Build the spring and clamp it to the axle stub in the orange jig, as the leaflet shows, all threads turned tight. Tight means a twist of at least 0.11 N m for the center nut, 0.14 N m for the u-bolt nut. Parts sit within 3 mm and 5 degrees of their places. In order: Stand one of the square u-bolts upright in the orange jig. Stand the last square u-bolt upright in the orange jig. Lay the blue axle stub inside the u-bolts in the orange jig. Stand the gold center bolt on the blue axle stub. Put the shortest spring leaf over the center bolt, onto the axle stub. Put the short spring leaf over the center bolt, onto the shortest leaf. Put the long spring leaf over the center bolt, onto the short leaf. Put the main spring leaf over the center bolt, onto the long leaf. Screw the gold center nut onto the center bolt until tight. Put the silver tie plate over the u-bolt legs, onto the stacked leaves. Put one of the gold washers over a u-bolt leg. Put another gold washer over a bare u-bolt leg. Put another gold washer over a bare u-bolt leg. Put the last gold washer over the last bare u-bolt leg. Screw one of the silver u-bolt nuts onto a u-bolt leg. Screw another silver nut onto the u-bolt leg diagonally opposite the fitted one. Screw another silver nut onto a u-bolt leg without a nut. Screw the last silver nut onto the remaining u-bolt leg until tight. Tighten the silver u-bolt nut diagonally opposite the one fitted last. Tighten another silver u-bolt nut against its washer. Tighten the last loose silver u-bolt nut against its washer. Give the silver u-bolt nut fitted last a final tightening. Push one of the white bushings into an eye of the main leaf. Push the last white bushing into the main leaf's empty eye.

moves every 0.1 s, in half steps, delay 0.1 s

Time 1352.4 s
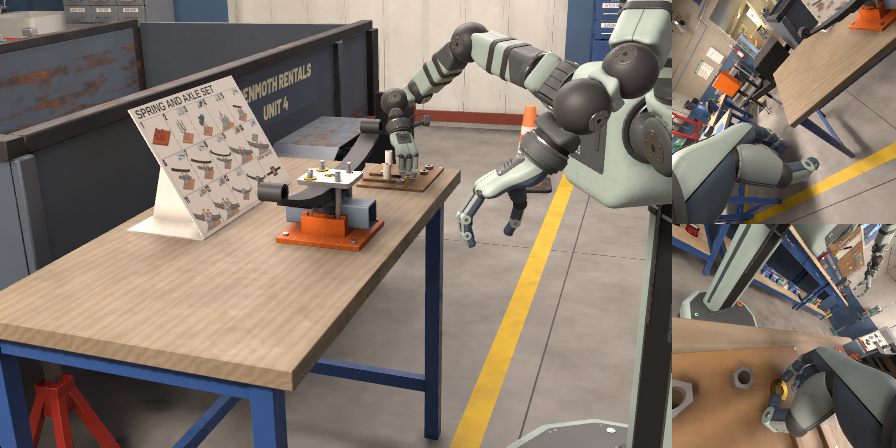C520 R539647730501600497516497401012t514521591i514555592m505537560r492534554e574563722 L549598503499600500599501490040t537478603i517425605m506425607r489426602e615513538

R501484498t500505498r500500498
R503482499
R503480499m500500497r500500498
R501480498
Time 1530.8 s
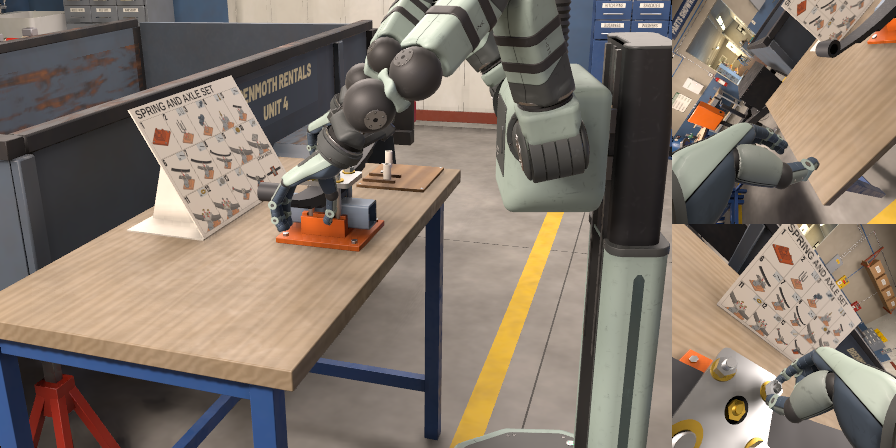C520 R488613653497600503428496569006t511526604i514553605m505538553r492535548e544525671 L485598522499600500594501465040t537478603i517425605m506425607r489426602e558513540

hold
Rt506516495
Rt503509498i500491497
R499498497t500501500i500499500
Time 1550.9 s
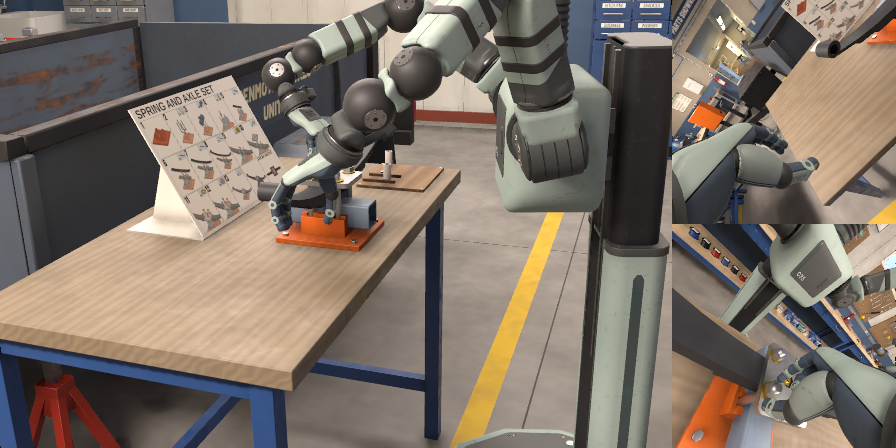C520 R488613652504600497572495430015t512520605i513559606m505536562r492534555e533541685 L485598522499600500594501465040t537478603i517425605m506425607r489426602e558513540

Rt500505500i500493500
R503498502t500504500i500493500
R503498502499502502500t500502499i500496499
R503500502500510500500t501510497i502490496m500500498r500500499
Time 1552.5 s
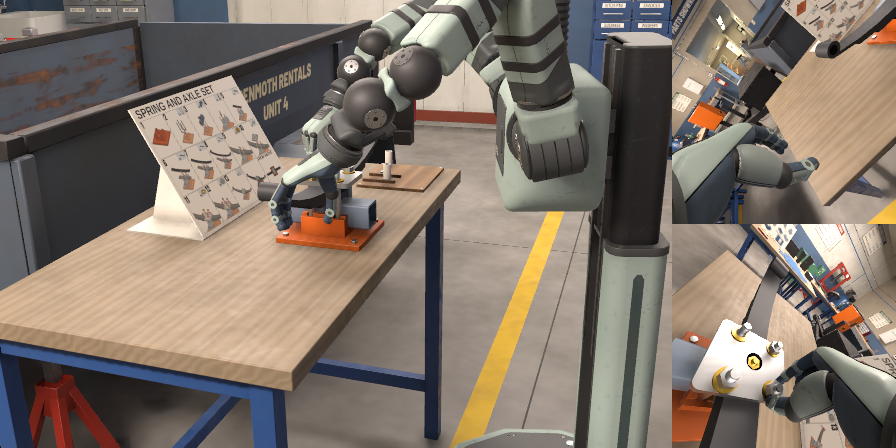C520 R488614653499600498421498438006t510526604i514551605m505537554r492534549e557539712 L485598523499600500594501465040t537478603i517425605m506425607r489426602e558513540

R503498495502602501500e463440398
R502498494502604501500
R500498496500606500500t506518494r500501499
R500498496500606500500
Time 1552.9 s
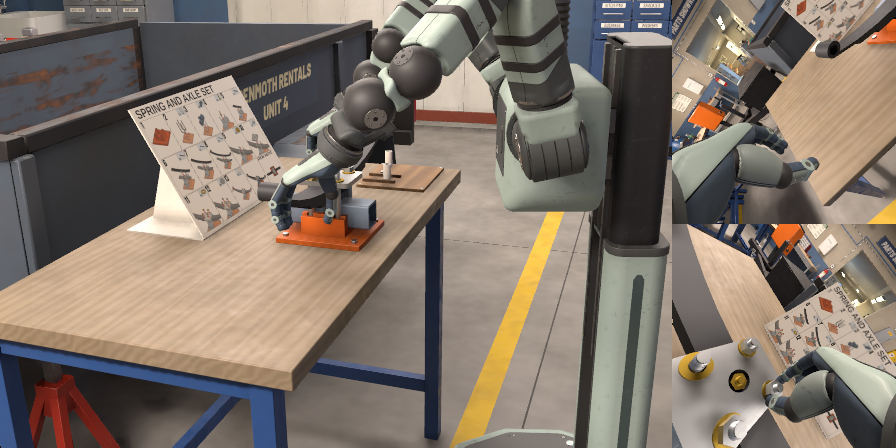C520 R488614653497600501402497519006t511526604i514551605m505538553r492535547e551527693 L485598523499600500594501465040t537478603i517425605m506425607r489426602e558513540

R500500496502602501500
R500500496502568501500
R500498496500528500500
hold
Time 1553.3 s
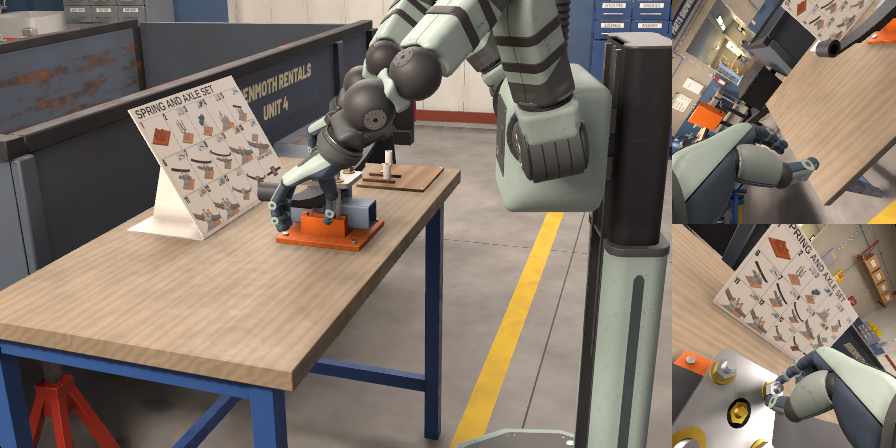C520 R488614653497600503428496569006t511526604i513552605m505538553r492536547e544524668 L485598522499600500594501465040t537478603i517425605m506425607r489426602e558513540

R502500497501500498500
hold
hold
R500498496t505515495i502486495
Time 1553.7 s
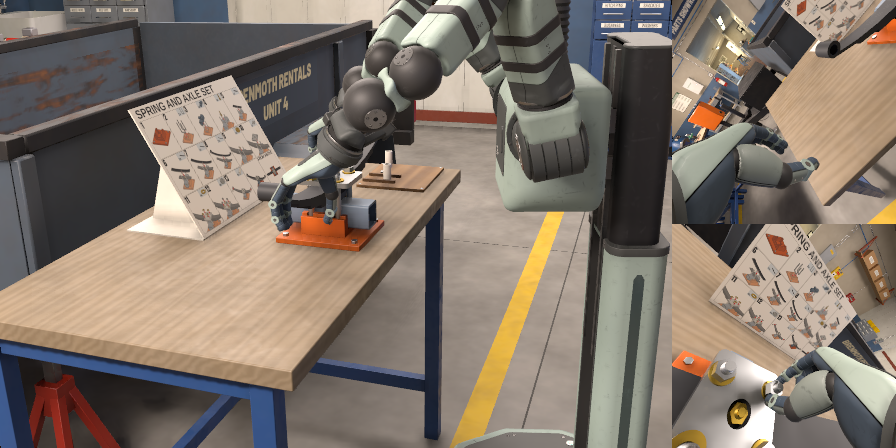C520 R488614653498600503430496571006t512526604i513552605m505538553r492536547e543525667 L485598522499600500594501465040t537478603i517425605m506425607r489426602e558513540

R500496496500496500500t502506499i501494499
R500496496500492500500t500499500i500501500
R500494496498482499500
R501492498499444497500t500499500
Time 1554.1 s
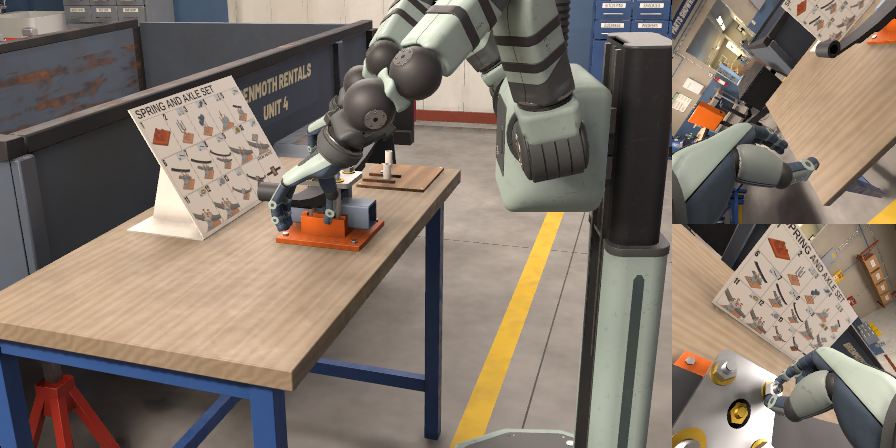C520 R488613653497600503427496568008t512525604i513553606m505538553r492536547e544524667 L485598522499600500594501465040t537478603i517425605m506425607r489426602e558513540

R503492502501406498500t500499500i500500499e537504616
R507494504500392500500t500497500i500502500e540524645
R504498505497396501500t501495500i500506500m500499502r500499502
R502500504500398500500m500500505r500499504e540548619
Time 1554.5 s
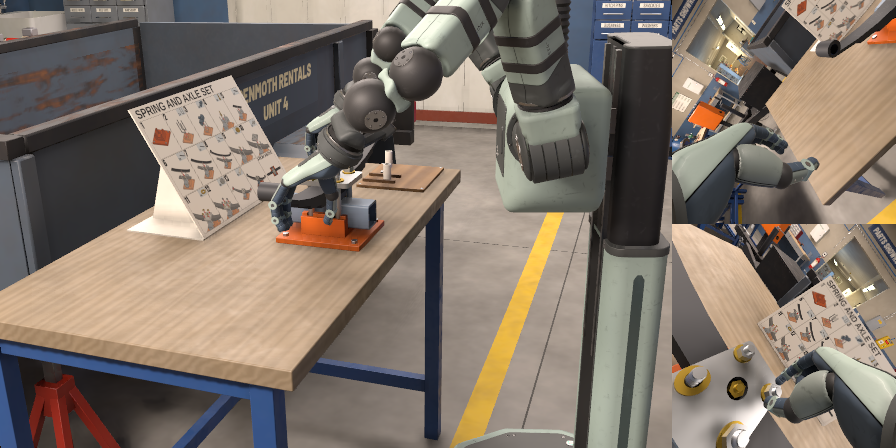C520 R488612652497600501401497510011t512523604i513555605m505538553r492536547e550525688 L485598522499600500594501465040t537478603i517425605m506425607r489426602e558513540

R502500501500396500500i499503500m500500506r500500505e536548592
R501498498500392500500t500499500m500500505r500499505
R501498498499388502500m500500505r500499505
R502500501499384502500m500499503
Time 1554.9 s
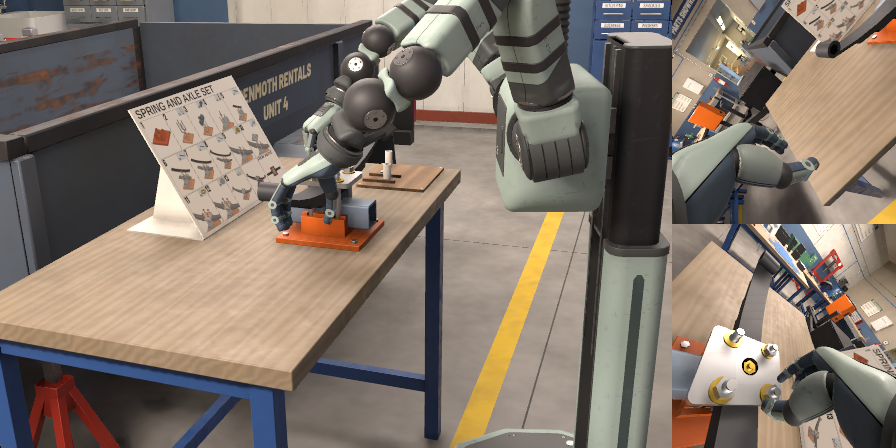C520 R488612652499600498421498438016t513519604i513559606m505537559r492535552e558535709 L485598522499600500594501465040t537478603i517425605m506425607r489426602e558513540

R501500503500380500500m500500503
R502500501500380500500r500500501
R503500499500382500500
R503502499500382500500
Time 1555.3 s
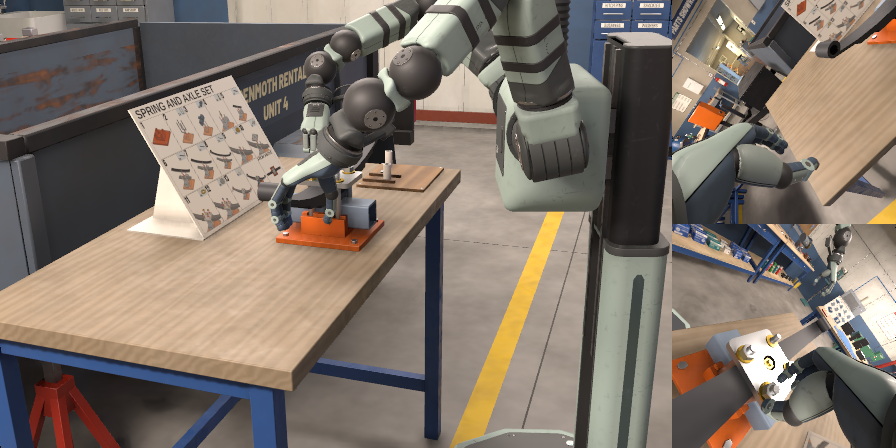C520 R488612652501600496496496400016t513519604i513559606m505537562r492534555e550540707 L485598522499600500594501465040t537478603i517425605m506425607r489426602e558513540

R503504499500382500500
R504506498500400500500
R506502499500442500500
R506500502500476500500
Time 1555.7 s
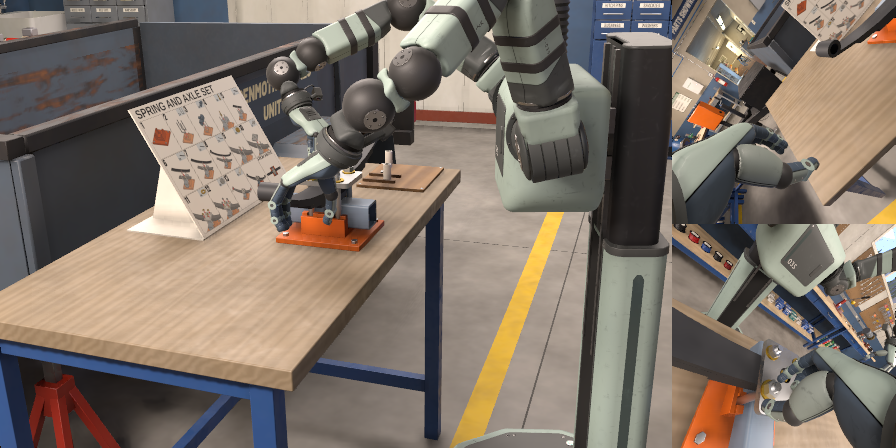C520 R487613652503600497566496425016t513519604i513559606m505537562r492534555e535540688 L485598522499600500594501465040t537478603i517425605m506425607r489426602e558513540

hold
hold
R502500501500500500500
R500500500
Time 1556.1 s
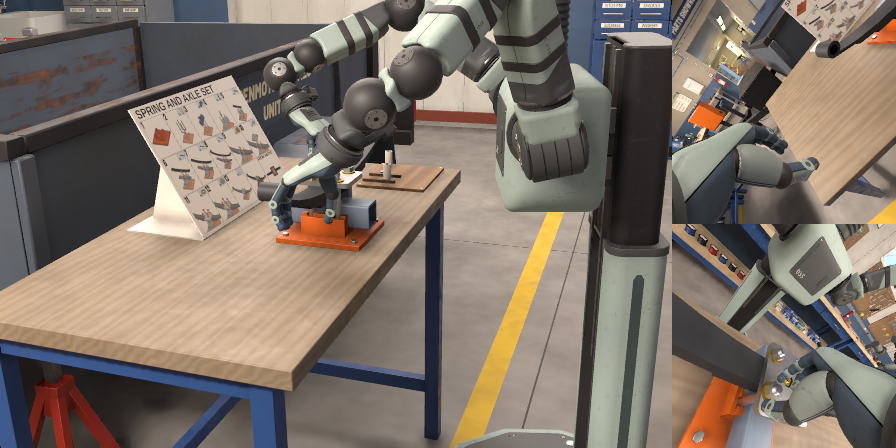C520 R488613652503600497570496429016t513519604i513559606m505537562r492534555e534540685 L485598522499600500594501465040t537478603i517425605m506425607r489426602e558513540

hold
hold
R503500502500488500500t500503500i500496500
R501500503500478500500t500505500i500494500
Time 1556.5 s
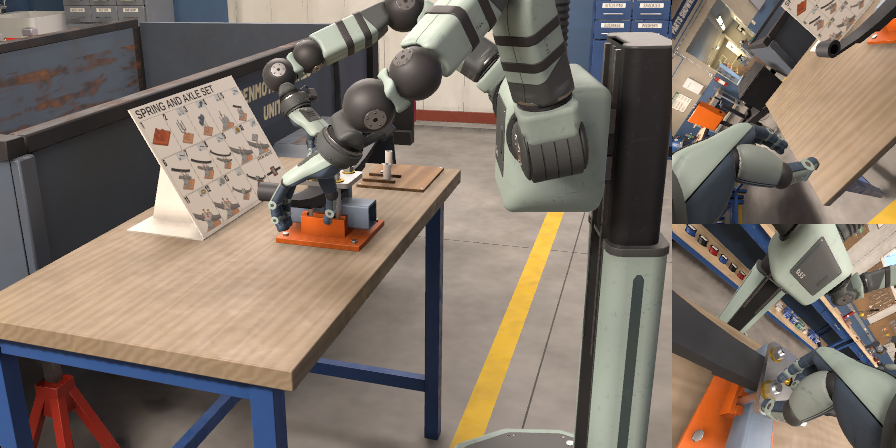C520 R488613652504600497571496430016t513519604i513559606m505537562r492534555e533540685 L485598522499600500594501465040t537478603i517425605m506425607r489426602e558513540

R502500501500482500500t500505500i500493500
Rt500505500i501493500
R503500502500500500500t500504500i500498500
R503500502500504500500t500504500i500499499
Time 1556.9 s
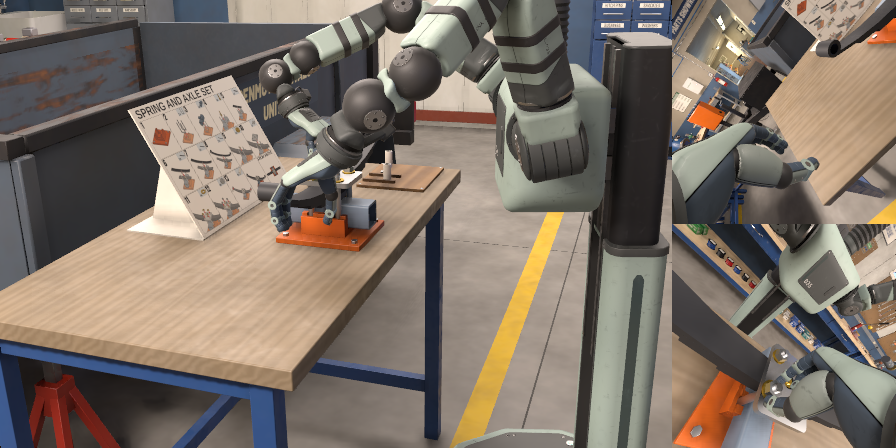C520 R488614652504600497578495437008t513524605i513553606m505537562r492534555e532541682 L485598522499600500594501465040t537478603i517425605m506425607r489426602e558513540

R502500501500510500500t500506498i501491497m500500499
R502500501500522500500t501512496i503483494m500500497r500500498
R502500501500556500500t502517494i504478492
R502500501500590500500m500500497r500500497
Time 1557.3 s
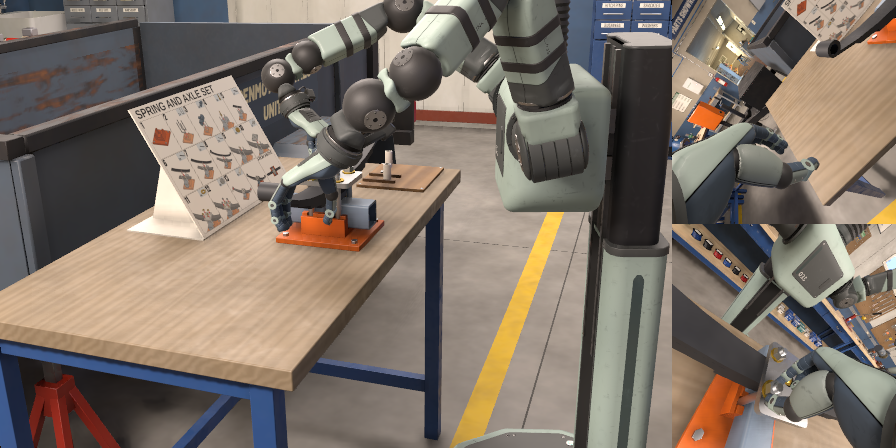C520 R488614652504600497572495431007t512525604i513552605m505537561r492534555e533541684 L485598522499600500594501465040t537478603i517425605m506425607r489426602e558513540

R503500502500606500500t503518494i503481493m500500497e559504600
R505500503500608500500r500500498
R503500502500606500500t505518494m500500497r500500498
R503500499500606500500
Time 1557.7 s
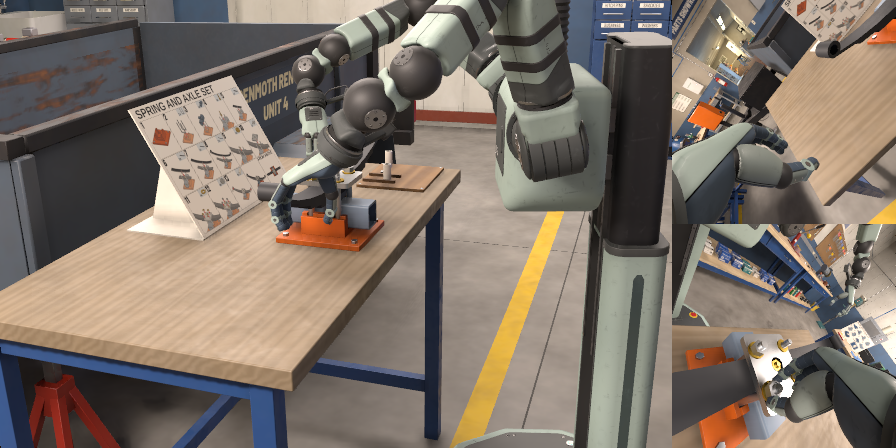C520 R488614652502600497510496401005t509526604i518550606m505537558r492534552e544541703 L485598522499600500594501465040t537478603i517425605m506425607r489426602e558513540

R503500499500608500500t508517494i498482492m500500498r500500498
R504500498502608501500t509518494i498482492m500500498r500500498
R504500498502608501500
R503498499502606501500t509518494i501483493m500500498r500501498e500462462
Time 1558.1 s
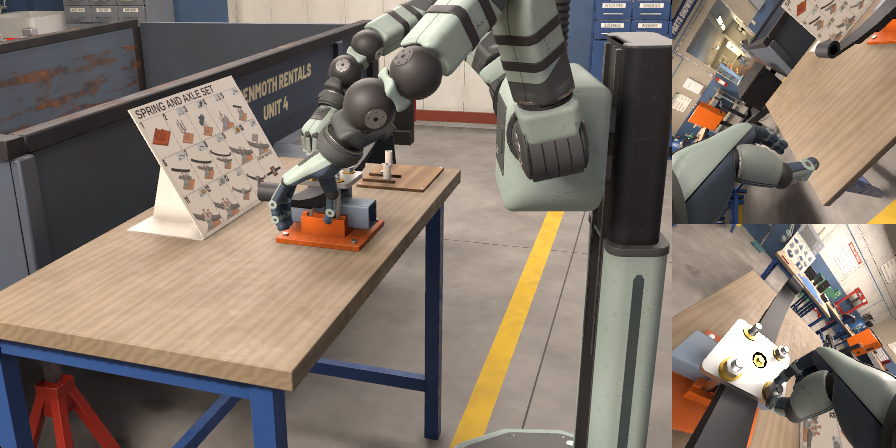C520 R488614652499600497436498423006t510525604i515550606m505537555r492534550e556540712 L485598522499600500594501465040t537478603i517425605m506425607r489426602e558513540

R504500498500604500500
R503500495500604500500
R503498495502604501500
R502498494503602499500t504519493m500501499r499501499
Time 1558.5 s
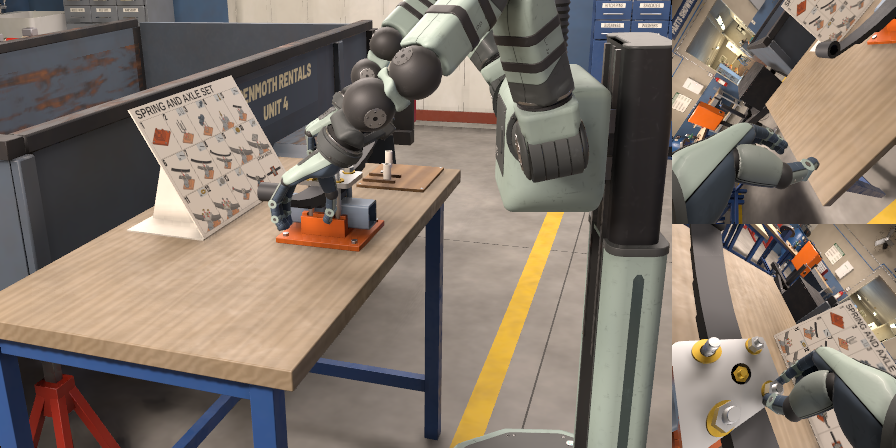C520 R488614653498600499401498489007t515524605i513550605m506537553r492535548e554529699 L485598523499600500594501465040t537478603i517425605m506425607r489426602e558513540

R502500494500604500500
R500500496500604500500
R500500496502574501500
R499500494502532501500
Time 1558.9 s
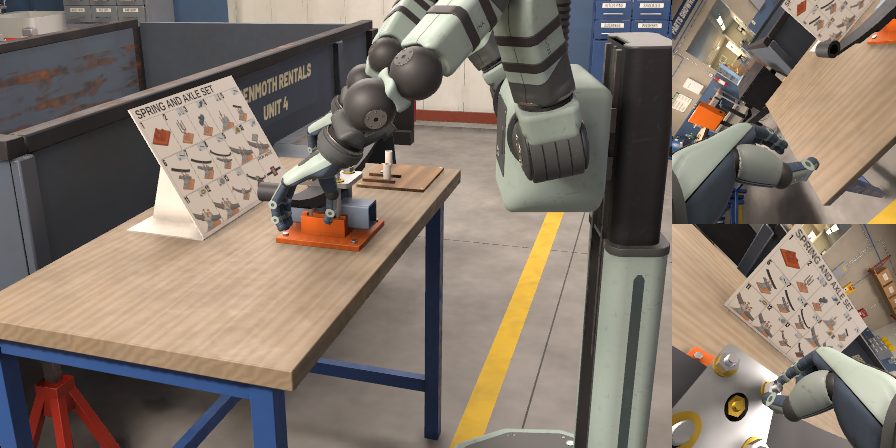C520 R488614653498600502425497566007t516525604i513551605m506538553r491536547e546523671 L485598522499600500594501465040t537478603i517425605m506425607r489426602e558513540

R500500496
Rt502518493
Rt502516495i503485495
Rt500507498i501494498
